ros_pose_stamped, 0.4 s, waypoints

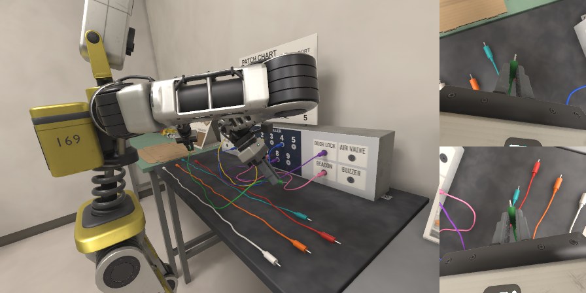R 393 -262 112, 31 -48 -82, -84 -55 0, 12. L 407 385 88, 31 48 -82, 84 -55 -1, 13. Base. Camera -5 -661 371, 48 84 -26, 85 -52 -12
right_pose: {position: {x: 0.3927, y: -0.2621, z: 0.1119}, orientation: {x: 0.839, y: -0.454, z: 0.262, w: 0.144}}
right_gripper: {position: 0.0123}
left_pose: {position: {x: 0.4069, y: 0.3847, z: 0.0875}, orientation: {x: -0.839, y: -0.453, z: -0.263, w: 0.145}}
left_gripper: {position: 0.0126}
base: {forward: 0.0000, left: 0.0000, turn_left: 0.000}

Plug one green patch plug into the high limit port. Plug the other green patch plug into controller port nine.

right_pose: {position: {x: 0.5094, y: -0.1626, z: 0.1262}, orientation: {x: 0.918, y: -0.262, z: 0.288, w: 0.082}}
right_gripper: {position: 0.0003}
left_pose: {position: {x: 0.5164, y: 0.3760, z: 0.1184}, orientation: {x: -0.918, y: -0.259, z: -0.289, w: 0.082}}
left_gripper: {position: 0.0003}
